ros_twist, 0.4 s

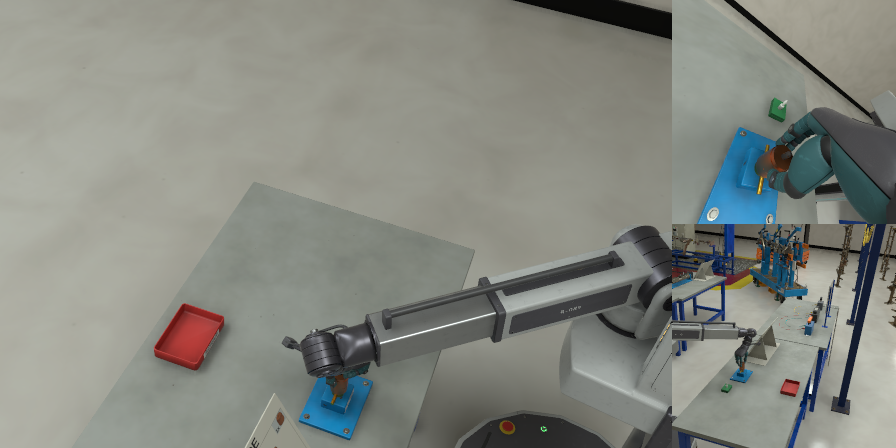R 537 377 927, 0 0 -100, -15 -99 0, 32, tips 15 23 123, 24 70 124, 6 70 124, -9 31 79, -18 32 70. Camera 158 1345 2378, 29 -66 -70, -88 -47 8

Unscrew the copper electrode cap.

twist: {linear: {x: 0.001, y: 0.000, z: 0.000}, angular: {x: 0.00, y: 0.00, z: 0.00}}
gripper: {position: 0.014}
thumb: {thumb_x: 0.015, thumb_y: 0.104, thumb_z: -0.062}
index: {index_x: -0.008, index_y: -0.059, index_z: -0.024}
middle: {middle_x: -0.003, middle_y: -0.054, middle_z: -0.029}
ring: {ring_x: 0.000, ring_y: -0.003, ring_z: -0.014}
little: {little_x: 0.005, little_y: -0.003, little_z: -0.014}
